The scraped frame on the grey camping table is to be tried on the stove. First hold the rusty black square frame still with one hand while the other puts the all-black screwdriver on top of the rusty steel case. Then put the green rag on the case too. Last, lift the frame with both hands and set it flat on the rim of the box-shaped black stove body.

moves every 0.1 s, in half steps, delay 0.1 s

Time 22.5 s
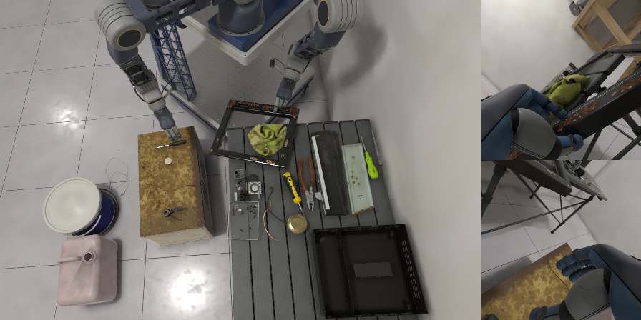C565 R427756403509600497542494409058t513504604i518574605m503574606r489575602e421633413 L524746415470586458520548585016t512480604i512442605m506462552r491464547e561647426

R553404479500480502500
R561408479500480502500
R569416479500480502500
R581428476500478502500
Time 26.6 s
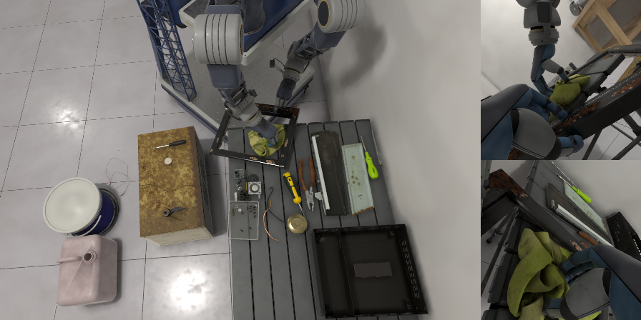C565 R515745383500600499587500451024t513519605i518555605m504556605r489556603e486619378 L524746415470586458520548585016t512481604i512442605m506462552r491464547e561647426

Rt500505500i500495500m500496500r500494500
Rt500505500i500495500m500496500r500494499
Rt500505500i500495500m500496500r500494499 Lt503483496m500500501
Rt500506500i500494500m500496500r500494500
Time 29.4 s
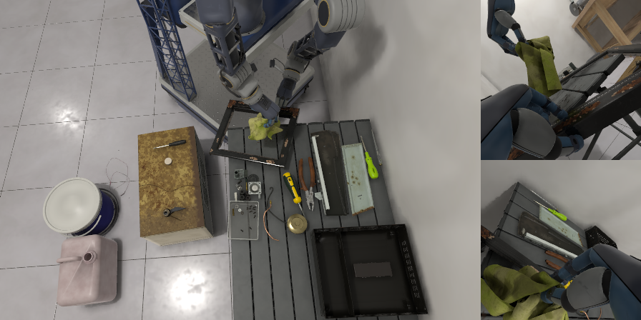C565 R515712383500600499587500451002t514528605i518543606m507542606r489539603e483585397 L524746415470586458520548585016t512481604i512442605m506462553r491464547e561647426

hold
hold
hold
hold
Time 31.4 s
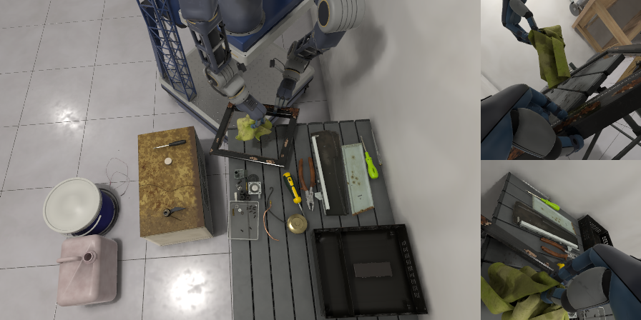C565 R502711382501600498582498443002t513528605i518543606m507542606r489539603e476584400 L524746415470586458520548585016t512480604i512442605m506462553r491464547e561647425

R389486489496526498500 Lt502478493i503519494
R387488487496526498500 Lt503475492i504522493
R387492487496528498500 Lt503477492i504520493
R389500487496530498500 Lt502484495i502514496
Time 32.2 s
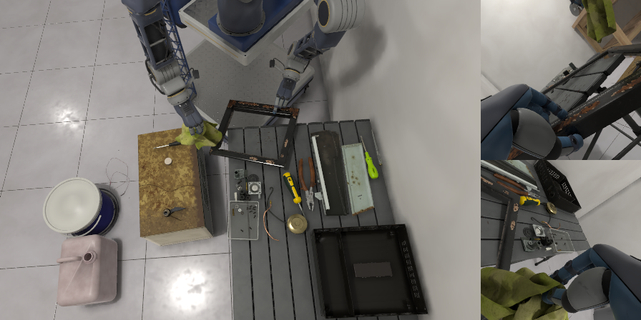C565 R455713376502600491551491414002t512528605i518543606m507543606r489539603e451587410 L524746415470586458520548585015t512480604i513441606m506462553r491464547e561647426

R411562488496532498500
R419574488494530498500
R427582487494530498500
R437588487494528498500
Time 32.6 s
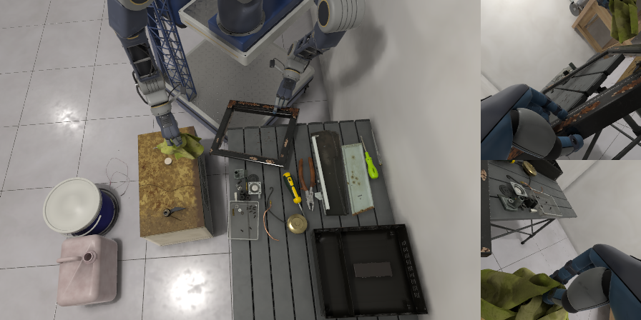C565 R437727372502599488530488405002t511528605i518543606m507544606r489540603e439602407 L524746415470586458520548585015t512480604i513441606m506462553r491464547e561647426

R443592489496528498500
R445596489496528498500
R447596490496526498500
R454596492496524498500
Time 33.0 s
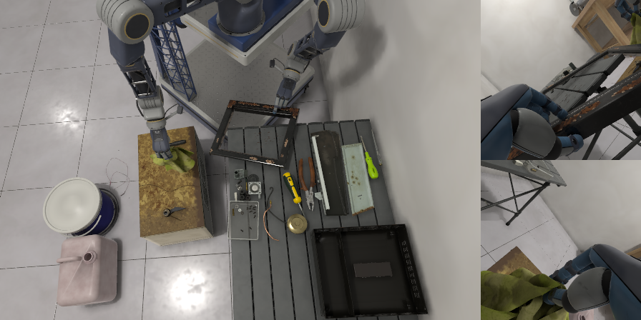C565 R423751369501599484507484402002t510528605i518543606m507544606r489540603e428629405 L524746415470586458520548585015t512480604i513441606m506462553r491464547e561647426

R462594492496522498500
R474592495496514500500
R486590497r501498499
R494588498
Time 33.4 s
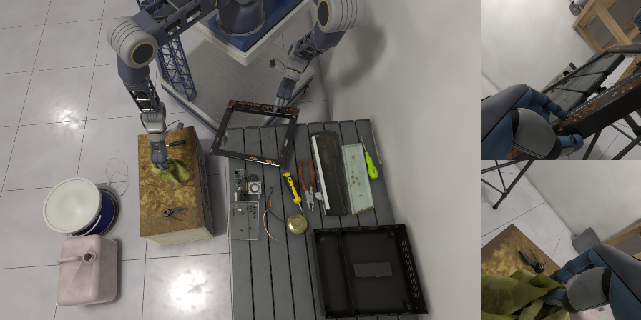C565 R417769368500598482497482402002t510528605i518543606m508544606r489540603e426645405 L524746415470586458520548585015t512480604i513441606m506462553r491464547e561647426

R498586500
R500578502
R500568502
R500554502
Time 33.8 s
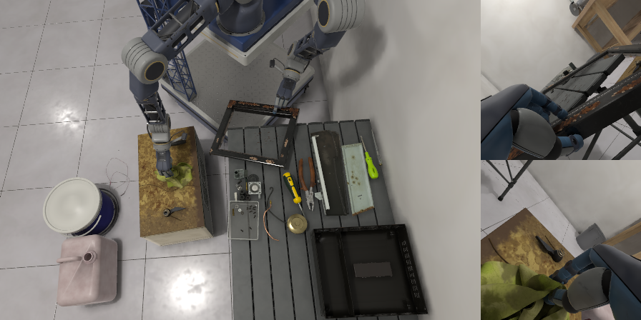C565 R417787368500598482497482402002t510528605i518543606m508544607r489540603e427664407 L524746415470586458520548585015t512480604i513441606m506462553r491464547e561647426

R500542502
R500522500
hold
hold
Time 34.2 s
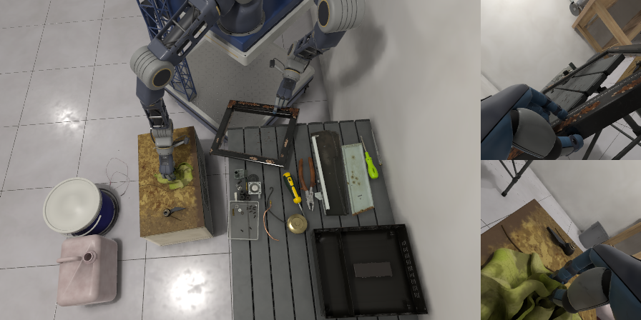C565 R417795368499598482497482402002t510528605i518543606m508544607r489540603e429674409 L524746415470586458520548585015t512480604i513441606m506462553r491464547e561647426

hold
Rt505529486i498482491m497490495
Rt504520493i499498499m497488490r501495496
Rt503494502i499522503m497484476r503488484
Rt503471501i498538501m499488463r504488466
Rt502463498i497536499m501494463r502496461
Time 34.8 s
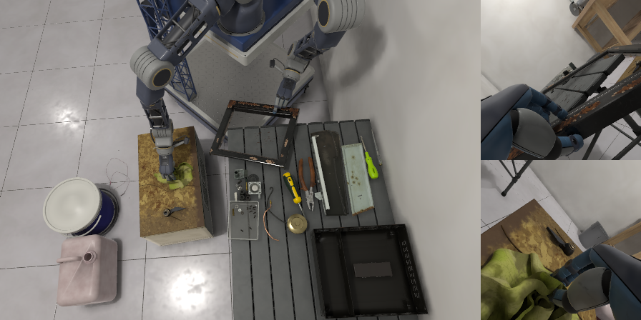C565 R417795368499598482497482402005t511527605i517548607m504541602r490535599e429674409 L524746415470586458520548585015t512480604i513441606m506462553r491464547e561647426

Rt499470496i496523497r499504471
Ri497514496
Rm500502497
Rm500502497r500502497
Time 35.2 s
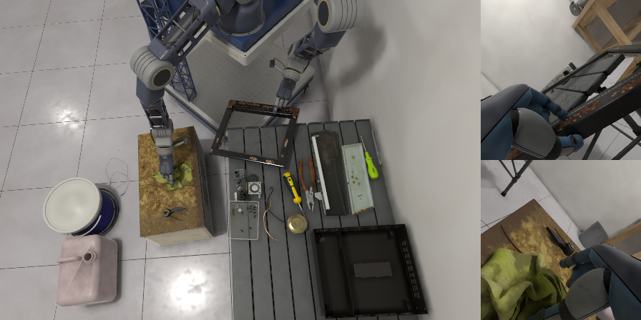C565 R417795368499598482497482402055t513492604i514584606m505535565r492532559e429674409 L524746415470586458520548585015t512480604i513441606m506462553r491464547e561647426

R498492502t500512501i499491500
R498472502t500517501i499488501
R500448502i500488501e484446495
R502428502t500513500i500489500
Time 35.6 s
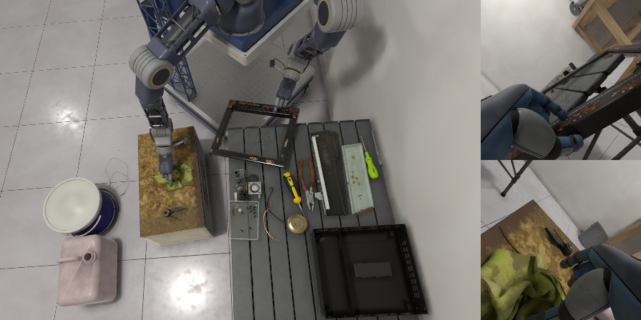C565 R416791368499598482497482402042t512502604i512577605m505537562r492534556e427668408 L524746415470586458520548585015t512480604i513441606m506462553r491464547e561647426

R504416504t500507500i500489500 Lt504483495i502514496
R512416509498496500500t500507500i500491500
R523424517492490504500t500508500i500497500r500500499
R533430524484482509500t500499500r500500499 Lt503481495i502517496
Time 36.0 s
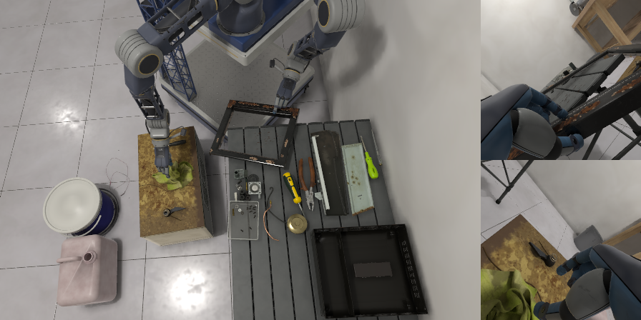C565 R418774369499598481499481402026t512512604i513566606m505537562r492534556e425651406 L524746415470586458520548585015t513480604i513441606m506462553r491464547e561647426

R541436530478476511500t501504500i501493499 Lt502478493i502520494
R548442536476474511500t500499500i500499500r500500501 Lt503475492i503523492
R554444538476474511500r500500501 Lt504472490i504526490
R556442539476474511500 Lt504470488i505529488
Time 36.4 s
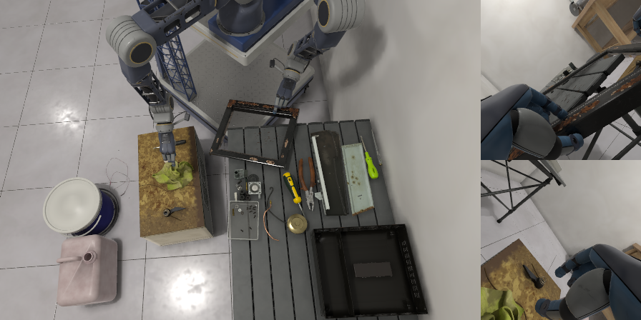C565 R426762374495594468515469406022t513515604i513562605m505537562r492534555e424645407 L524746415470586458520548585015t513479604i512441606m506462553r491464547e561647426

R558442541476474511500 Lt503474490i503525490
R562440543476472511500 Lt502478492i500522492
R564442545476472511500 Lt502481494i500519494m500500499
R562452545476474511500 Lt502485496i499515496
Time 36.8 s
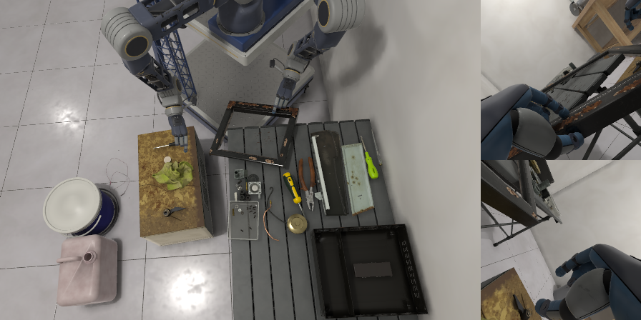C565 R441748384496586449539454420024t513514604i513565606m505537562r492534556e422640409 L524746415470586458520548585014t514479604i515442606m506462553r491464547e561647426

R560460541476474511500e492510510 Lt503482495i501517495
R558470537477474513500 Lt503479493i502520494
R554480536477474513500 Lt503475491i503523492m500500501
R550492532476472511500 Lt504472489i504526490
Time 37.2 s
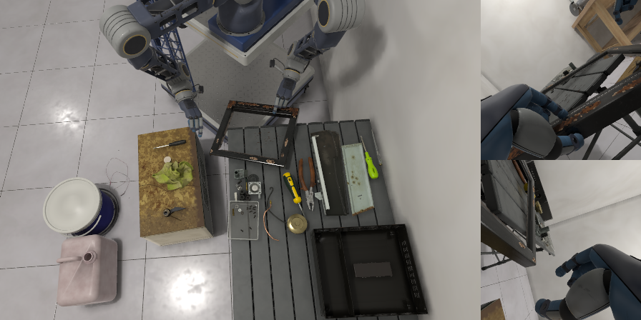C565 R454740392499575434558447438024t513514604i513565606m505537562r492534556e421644410 L524746415470586458520548585015t513479604i513442606m506462552r491464547e561647426

R547500530478472511500 Lt504470488i505529488
R552508532478476511500 Lt503474491i502525491
R554512532480478509500 Lt501478493i498522492
R543512526486482507500 Lt504480493i501520493
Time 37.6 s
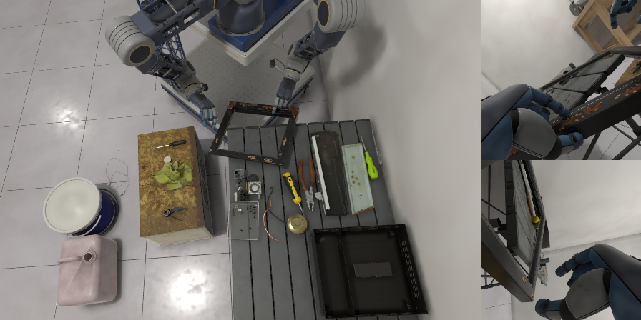C565 R465740398507564423572444459024t513514604i513565606m505537562r492534556e422654410 L524746415470586458520548585014t512479604i513442606m506462553r491464547e561647426

R529508519490488504500 Lt505476491i504523492
R514502509 Lt505473490i504526491
Lt505470488i505529489
Lt506468486i506530487
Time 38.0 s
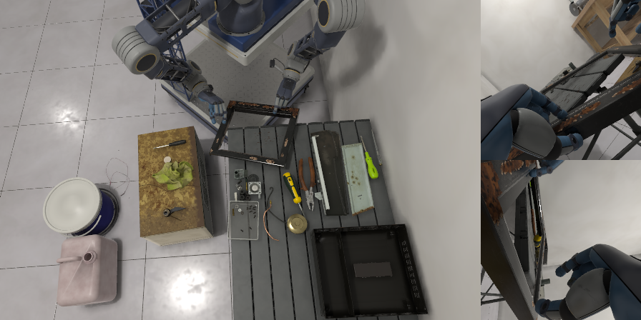C565 R471741401511559420576444468024t513514604i513565606m505537562r492534556e423657410 L524746415470586459521548585014t513479604i512442606m506462553r491464547e561646425

hold
R500504500
R502516500 Lt505469487
R506528498498500500500
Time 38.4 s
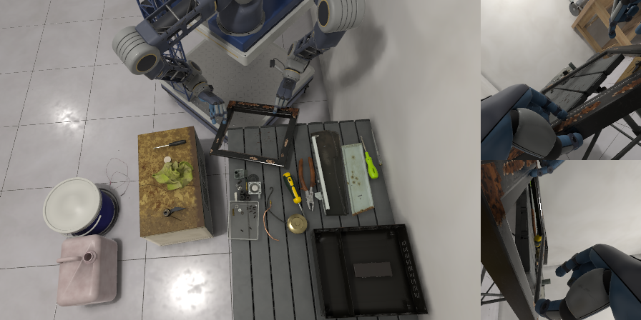C565 R471743401511560420576444468024t513514604i513565606m505537562r492534556e423659410 L524746415470586459521548585014t513479604i512442606m506462553r491464547e561646425

R506528498
R504524500
R504522500
R502520500
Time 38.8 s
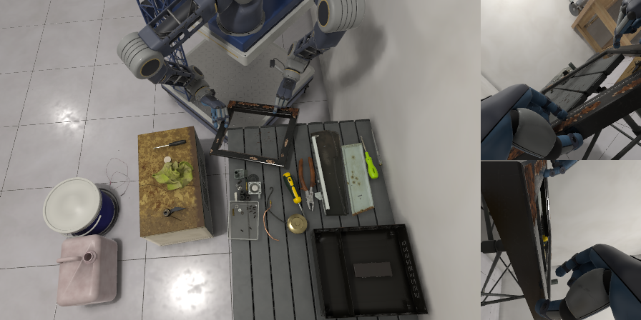C565 R472748400511559420576443469024t513514604i513565606m505537562r492534556e424663410 L524746415470586459521548585014t513479604i512442606m506462553r491464547e561646425

R502520500
R502516500
R502508500i500499500
hold
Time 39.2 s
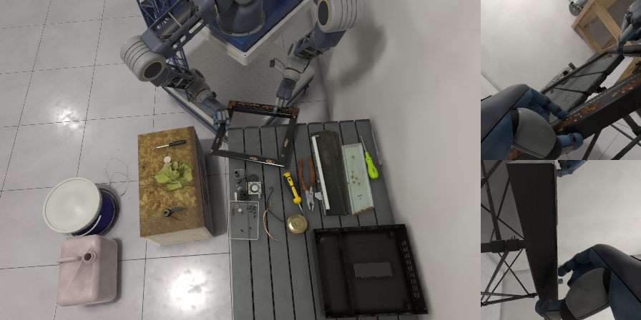C565 R472752400511559420576443469025t513514604i511567605m505537562r492534556e424667411 L524746415470586459521548585014t513479604i512442606m506462553r491464547e561646425

Ri502496500
hold
R500504500t500505500i502499500
R498504504
R498504506
Rt500504500i502499500
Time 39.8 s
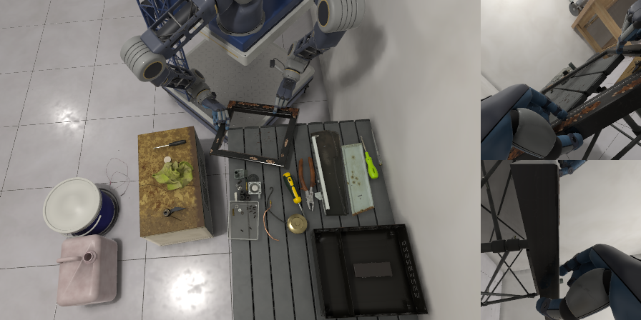C565 R472752400511558420576443469022t513518604i511569605m505537562r492534556e424668412 L524746415470586459521548585014t513479604i512442606m506462553r491464547e561646425

R502502504t500504500i502499500
R504500504i502499500
R506500504t500503500
R504500502500498502500t500503500
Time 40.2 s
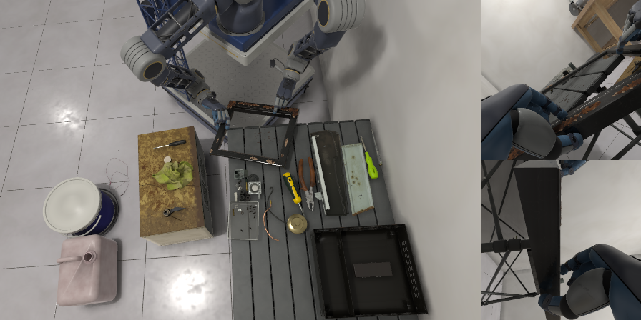C565 R472752401511559420576443468019t513521604i511571605m505537562r492534556e424668412 L524746415470586459521548585014t513479604i512442606m506462553r491464547e561646425

Rt500503500
Rt501504499i502493500r500500499
Rt501505498i502491500m500500498r500500498
hold
Rm500500498r500500498
hold
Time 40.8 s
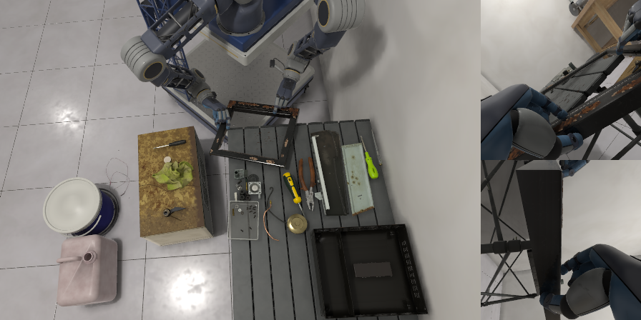C565 R472752401511558420576443469017t513523604i511570605m505537560r492534553e424668411 L524746415470586459521548585014t513479604i512442606m506462553r491464547e561646425

Rm500500499 Lt504469487
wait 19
R500498506502498500500m500500499r500501499
R498496510m501500498r500501498
R501500512
R505504512t501504500m500500498
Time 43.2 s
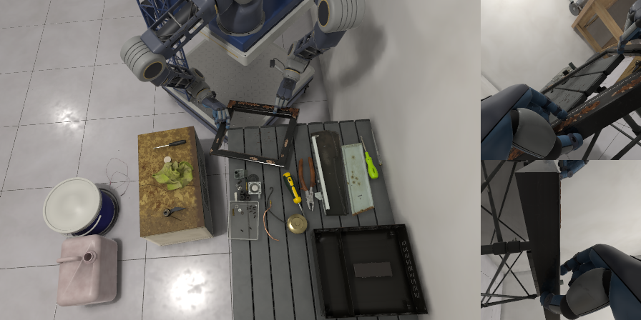C565 R472752402512559420576443469015t513525603i512568605m505537558r492535552e424668412 L524746415470586459520548585014t513479604i512442606m506462553r491464547e561646425

Rt500490501m500500504r500499504
Rt500488501i501495500
R500498502t501487501
Rt500496500i500500501
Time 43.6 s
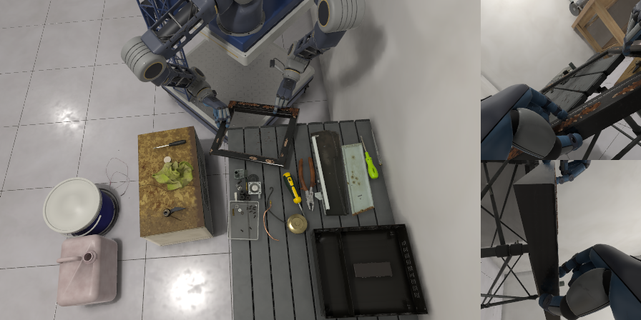C565 R473753403512559420576443469020t513516604i513563605m505537561r492534555e424669412 L524746415470586459520548585014t512479604i512442606m506462553r491464547e561646426

Rt500506500i500496500
Rt500507500
Rt500506500i500497500
Rt500505500i500500499
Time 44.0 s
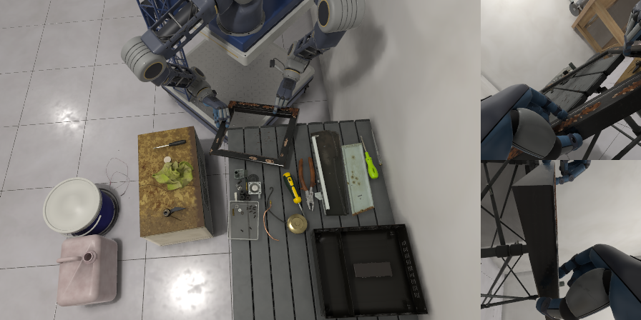C565 R473753403512559420577444469017t513519605i513561605m506537562r492534555e424669412 L524746415470586458520548585014t512479604i512442606m506462553r491464547e561646425

Rt500505500i500501500
hold
Rt500504500
Rt501505498i501493499
Rt501517494i502481495m500500498r500500498
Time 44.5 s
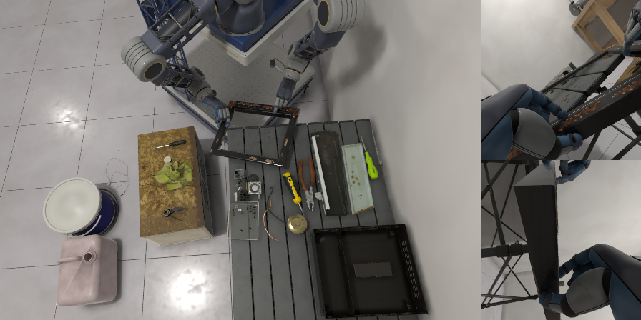C565 R473753403511559420577444469011t513525604i513561605m506537562r492534555e424669412 L524746415470586459520548585014t512479604i512442606m506462553r491464547e561646426

Rt503527488i504470489m500500497
Rt503528487i504470488r500500497
Rt505528488i504470488m500500497
Rr500500498
Rt505525490i503473490m500500497r500500498
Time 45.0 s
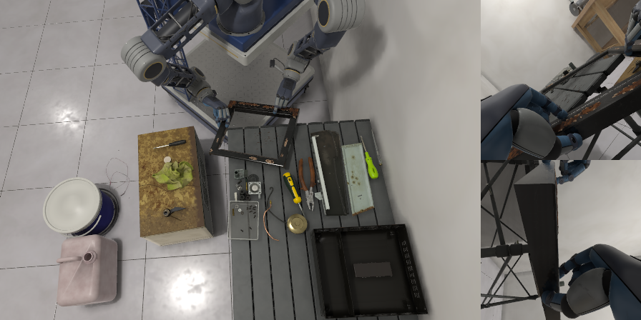C565 R473753403512559420577444469009t511526604i512559605m506537558r492534552e424669412 L524746415470586459520548585014t512479604i512442606m506462553r491464547e561646425

Rt506527488i505472489r500500498
Rt507529487i505471488m500500497r500500498
Rr500500498
R498496500500500500500t507528487m500500498r500500498
R500488500502498506500 L500496500502500506500
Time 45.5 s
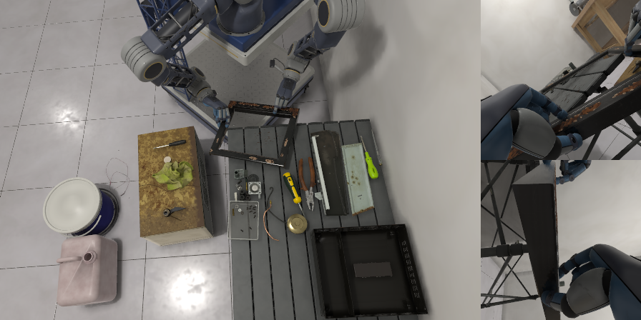C565 R473752403511559420577444469009t513526604i515559605m506537554r492534549e424668412 L524746415470586458520548585014t512479604i512442606m506462553r491464547e561646426

R500478500506498510500 L502494498507500512500
R502472500511500512500m500501499r500501499 L504492496509500516500t503472489i505528489
R502470498511500514500 L502492496509498516500t502480493i503520493m500500499
R502472498509498514500 L502492496509498514500t502486496i503515496
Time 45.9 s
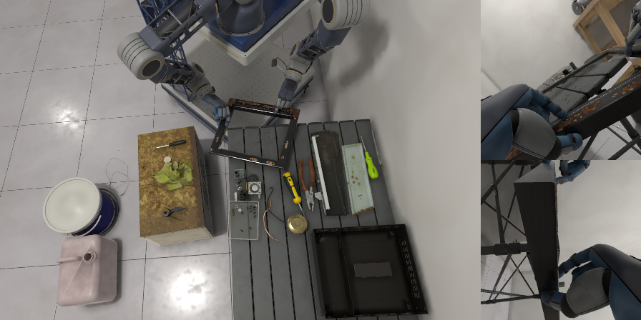C565 R473748403506565424582453466010t513526604i515559605m506538553r492534548e425660408 L524746415462585464516544588014t512479604i512442606m506462553r491464547e565644426

R502476498507498512500 L502492498507500512500
R502486500504500506500r500501499
R502494500 L500496500500500502500
R500496500500500500500
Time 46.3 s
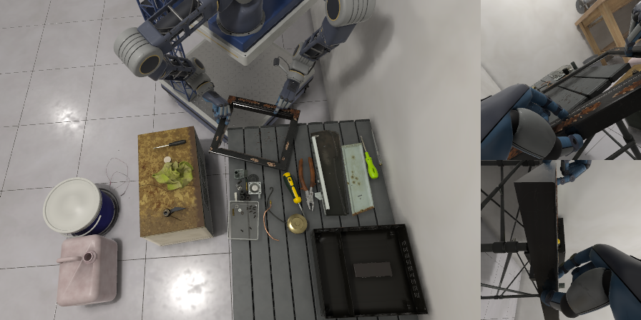C565 R473745402503568427584459465010t513526604i515559605m506538553r492535547e426655405 L525745414458584467514542590015t512480604i513442606m506462552r491464547e567642427

Lt502481495i502518494m500500501
Lt502484496i502515496
Lt500495499i500505499m500500501
R500498502t505528487r500501500 Lt500501500i500499500m500500499
Lt500503500i500497500m500500499
Lt500505500i501495500
Lt500507500i500493499m500501504r500501504
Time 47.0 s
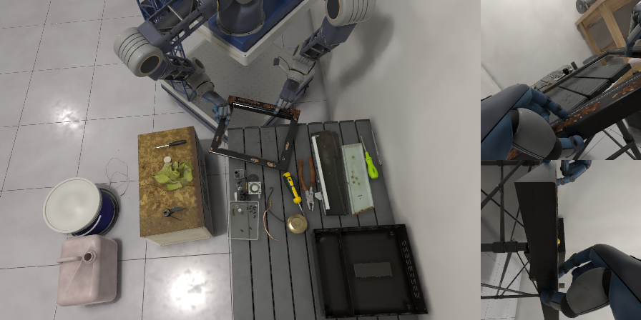C565 R473745402503568427584459465010t513526604i515559605m506538553r492536547e426654405 L525745414458584467514542590019t512482604i513439606m506462552r491464547e567642427

L500500502t501506500i500495499m500502506r500502505
Rt506528487i502470487 Lt500502501i499498500m500502506r500502506
Lm500500505r500501504
L498498502496500494500m500499505r500500503
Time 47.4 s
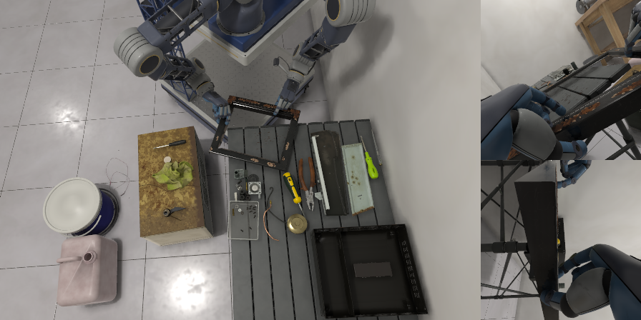C565 R473745402503568427584459465010t514526604i515559605m506538553r492537547e426654405 L525745414458584467514542590026t512488604i513434605m506464557r491466552e567643427

L496498502491502486500t500499500i500501500r500500502
L496500502489504478500e468502492
L496500504487506473500
L494500506485506469500r500500501
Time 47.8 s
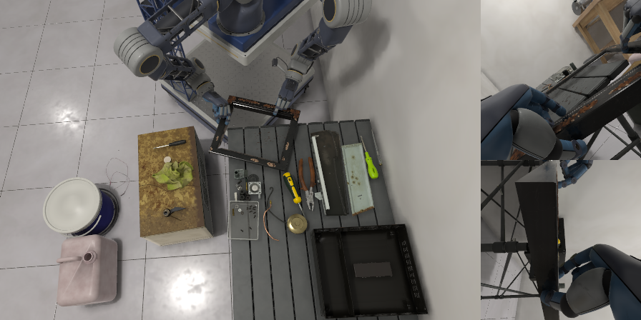C565 R473745402502568427585460465010t513526604i515559605m506538553r492537547e426654405 L524745414467586462521546587025t512487605i513435606m506463562r491466555e561643425

L494500506483506469500
L494500504483506471500
L494500504485504473500
L496500504489504476500
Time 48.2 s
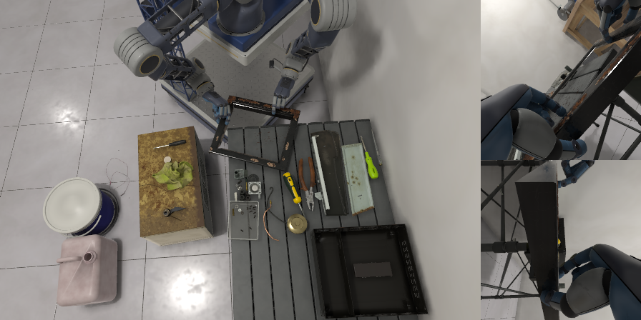C565 R473745402502568427585460465010t513526604i515559605m506538553r492537547e426654405 L524745415485587453535550579025t512486605i513435606m506463562r491466556e553645424

L498500502493502484500
L498500502496502492500
hold
hold
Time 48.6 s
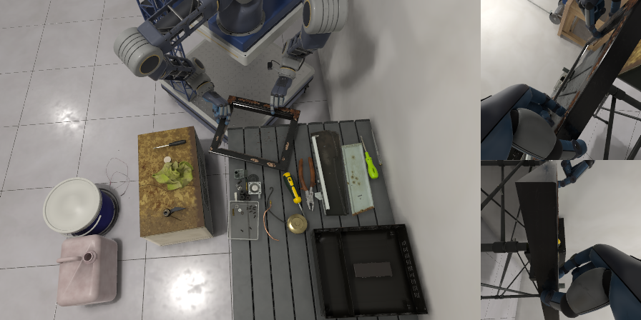C565 R473745402502568427585460465010t513526604i515559605m506538553r492537547e426654405 L524746415492586449542549576025t512486605i513435606m506463562r491466556e550646424

Rt507528487
Lt500495500i500506500
hold
L500496500t500495500i500506500
Lt500495500i500499500
Lt501494499i501507499
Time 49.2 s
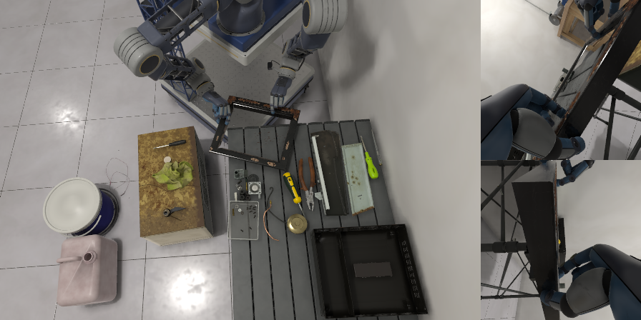C565 R473745402502568427585460465010t514526604i515559605m506538553r492537547e426654405 L524745415492586449542549576019t512483605i513439606m506463562r491466556e550646424

Lt501482495i502520494m500500498r500500498
Lt503473490i504531488m500500497
Lt503470488i505532486r500500497
Lt503469488i505532486m500500497
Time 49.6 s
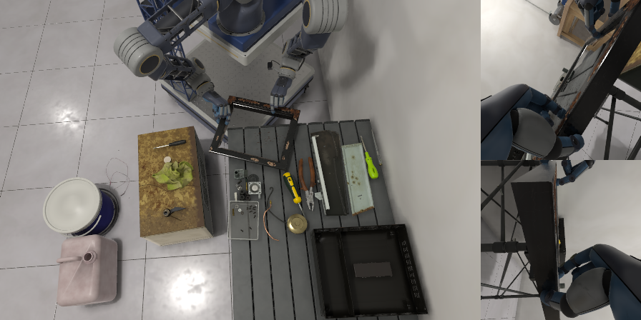C565 R473745402502568427585460465010t514526604i515559605m506538553r492537547e426654405 L524745415492586449541549577016t514480604i514441605m506463560r491466554e550646424

Lm500500497r500500498
Lr500500498
L500498502m500500497r500500498
hold
